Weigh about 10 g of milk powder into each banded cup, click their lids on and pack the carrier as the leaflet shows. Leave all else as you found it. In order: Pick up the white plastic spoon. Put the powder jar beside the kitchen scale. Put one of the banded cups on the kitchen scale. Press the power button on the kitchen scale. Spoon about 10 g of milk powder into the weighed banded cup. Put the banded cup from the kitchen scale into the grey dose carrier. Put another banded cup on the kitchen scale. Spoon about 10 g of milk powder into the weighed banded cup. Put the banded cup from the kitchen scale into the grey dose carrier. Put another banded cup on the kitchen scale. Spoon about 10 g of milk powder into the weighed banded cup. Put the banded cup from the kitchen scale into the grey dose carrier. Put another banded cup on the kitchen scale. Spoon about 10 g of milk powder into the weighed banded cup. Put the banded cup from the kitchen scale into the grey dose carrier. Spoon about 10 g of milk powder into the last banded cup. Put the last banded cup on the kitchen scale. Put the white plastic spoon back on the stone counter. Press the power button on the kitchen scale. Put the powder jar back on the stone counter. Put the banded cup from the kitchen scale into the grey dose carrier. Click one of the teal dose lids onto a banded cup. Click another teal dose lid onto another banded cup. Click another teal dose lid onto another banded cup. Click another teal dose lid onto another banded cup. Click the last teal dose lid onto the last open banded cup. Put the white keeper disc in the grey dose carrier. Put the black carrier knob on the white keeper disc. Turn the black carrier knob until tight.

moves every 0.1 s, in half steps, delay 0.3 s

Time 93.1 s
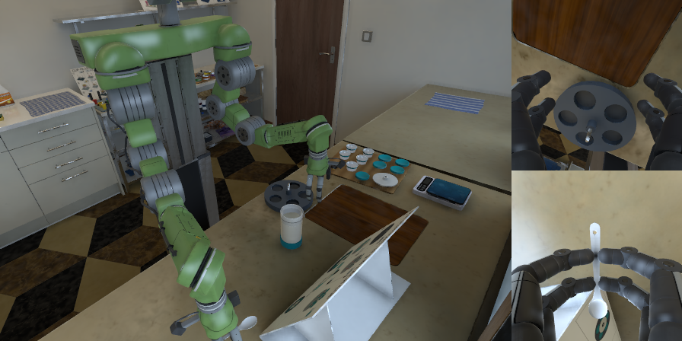C532 R475663346507600501457502590003t518490629i518509629m482509630r482491631e433610413 L553659480516597521467525409101t518559647i518442647m482442647r482558647e489620518

R563448565503532499500 L547462568532454460500t500492500i500511500m500511500r500489500
R567454565503532499500 L542456569530454460500t500491500i500511500m500511500r500489500
R570456563503532497500 L537448567529458457500t500491500i500512500m500512500r500488500
R570458561503532497500 L531444565530460455500t500491500i500512500m500512500r500488500
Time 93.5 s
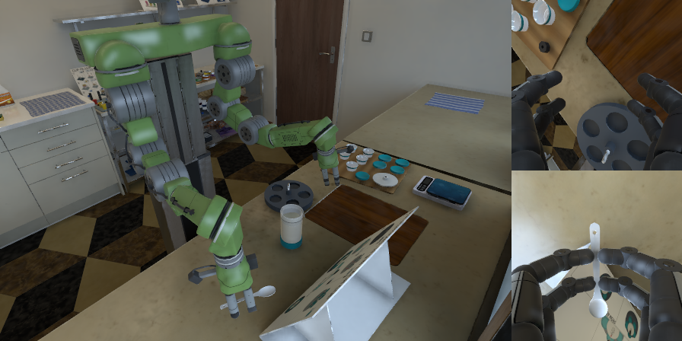C532 R486651360509600499481502598003t518490629i518509629m482509630r482491631e436607420 L565653496527583549510548413080t518552647i518456647m482456647r482544647e492619516

R568456561503532497500 L527438559533462452500t500492500i500512500m500512500r500488500
R566456562503532499500 L522434554533464452500t500490500i500513500m500513500r500487500
R566458562503530499500 L515428549532466449500t500488500i500506500m500506500r500494500
R566458562501530496500 L511424544532468449500t500488500i500506500m500506500r500494500
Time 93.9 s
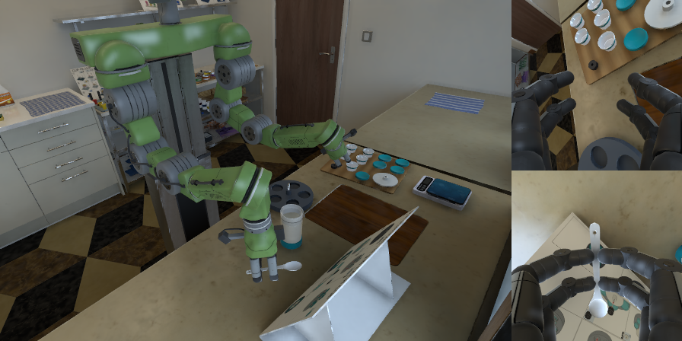C532 R502641373511599498506501600003t518490629i518509629m482509630r482491631e443605425 L573640511532559574552554434055t518540647i518469647m482469647r482531647e495617514

R564458561501532496500m500493497r500508495 L504422537534470448500t500487500
R564456561501532496500 L501420530534474448500t500493498i500514496m500514496r500486496
R564458561501532496500 L497420522535478446500t500498500i500501500m500501500r500499500
R564462561501532496500 L492418516537480447500t500498500
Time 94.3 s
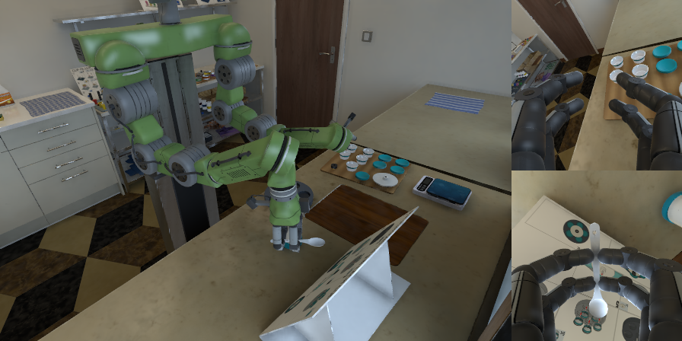C532 R517632386511599496530500596003t518490629i518509629m482509631r482491631e452601429 L576623521528528592583540462032t518526647i518478647m482478647r482522647e499616512

R570474555501534496500 L487418506537482447500
R577490547501536496500 L485418499539484446500t500498500
R578510532502534494500e555486512 L482420490541488446500i500499500m500499500r500501500
R571524520502530494500 L480422483543492447500
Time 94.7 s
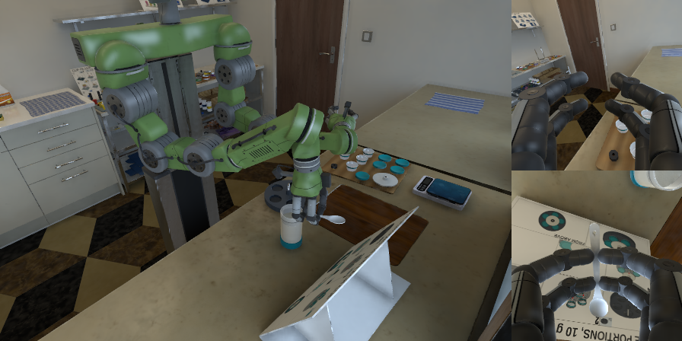C532 R532625399512599494552499585003t518490629i518509629m482509631r482491631e462596433 L575605524518495598598510483026t518521647i518480647m482480647r482520647e502615510

R551524511500524494500 L475426475545494448500
R530518504500514494500 L471428467544496449500
R513510500499506496500 L470432458546498450500
L470438452547502453500
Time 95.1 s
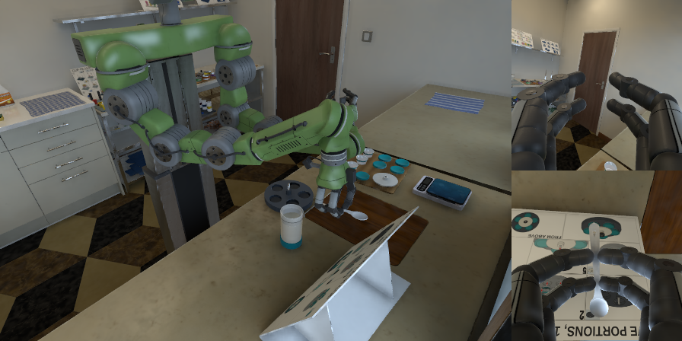C532 R548629404512599492571497571003t518490629i518509629m482509631r482491631e473594435 L571588520502461592596475487026t518521647i518479647m482479647r482521647e506617508

L472446446549504453500
L472454440551506456500
L473462434554508459500
L473468430555508461500
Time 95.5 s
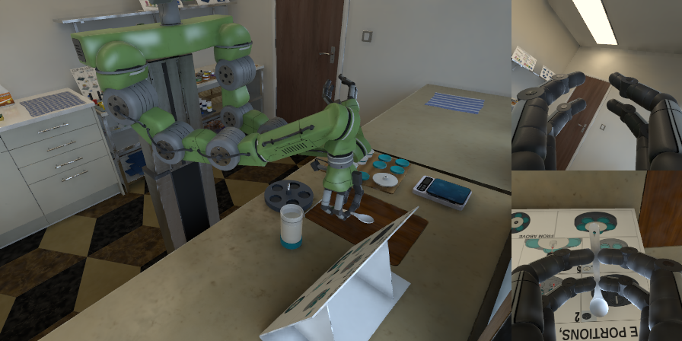C532 R550630404513599491572496569003t518490629i518509629m482509631r482491631e474595435 L564574510484435574581449473026t518521647i518479647m482479647r482521647e510619507

L473476428554510463500
L475484424556512466500
Re503496499 L476492420559512469500e522516499
L478500419561514470500
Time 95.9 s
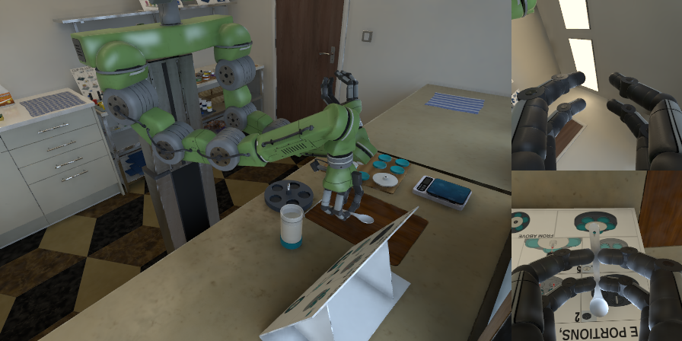C532 R550630404514599491572496569003t518490629i518509629m482509631r482491631e474595435 L559566494466418547562443446026t518521647i518479647m482479647r482521647e514619506

L480508420561514474500
L482516420563514477500
L486528422564514479500
L488534422563514481500
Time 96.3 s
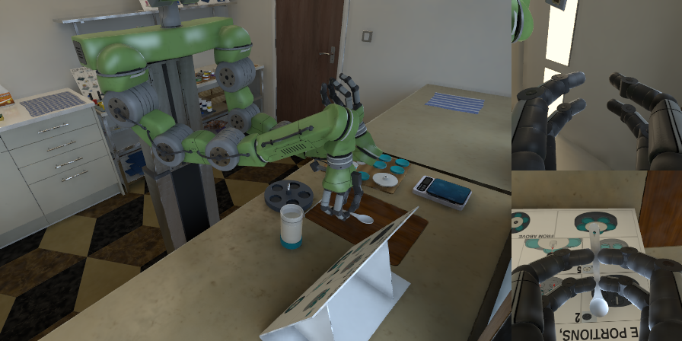C532 R550630404514599491572496569003t518490629i518509629m482509631r482491631e474595435 L554566475450414514543461419026t518521647i518479647m482479647r482521647e518622505

L491542425564514485500
L492548428565512488500
L497556434565512488500
L499562441566512491500
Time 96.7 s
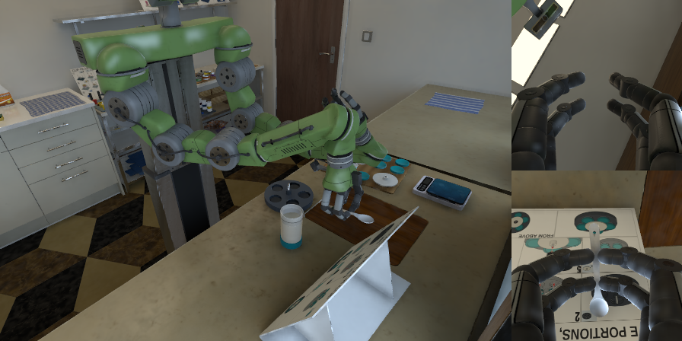C532 R550630404514599491572496569003t518490629i518509629m482509631r482491631e473595435 L552574457439423482530499405026t518521647i518479647m482479647r482521647e522621505

L501570446568510493500e521486501
L504574449567508495500
L506578456566508497500
L508584465566506499500
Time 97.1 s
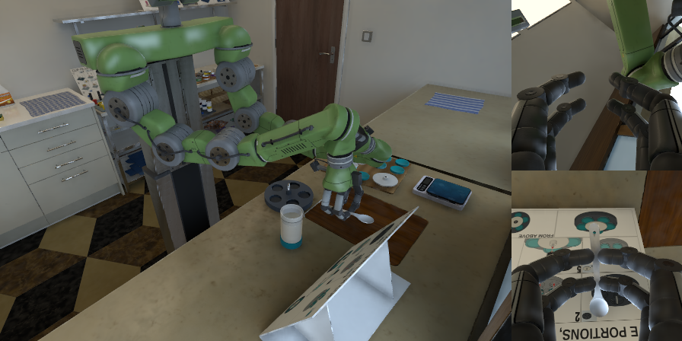C532 R550630404514599491572496569003t518490629i518509629m482509631r482491631e473594435 L552591441430447452522548415026t518521647i518479647m482479647r482521647e526620505

R496498501 L511588472568504499500
Rm500492495r500508496 L513590479568502499500
L516590484565500501500
L515586488563500502500
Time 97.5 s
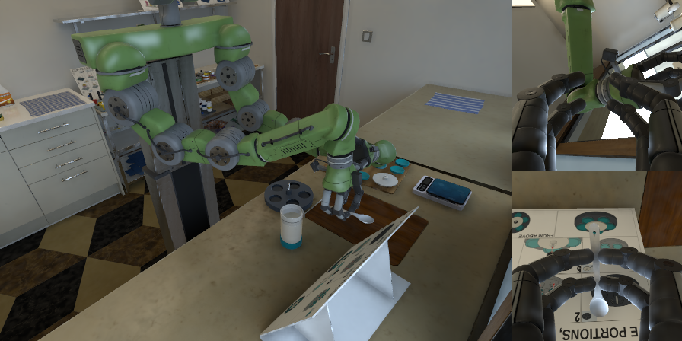C532 R550630404514599491572496569003t518490629i518509629m482509631r482491631e473594435 L555608434428471437518580443026t518521647i518479647m482479647r482521647e529619506

L509566491548500501500
L503542492532500500500
L490520486515500499500
L475506479
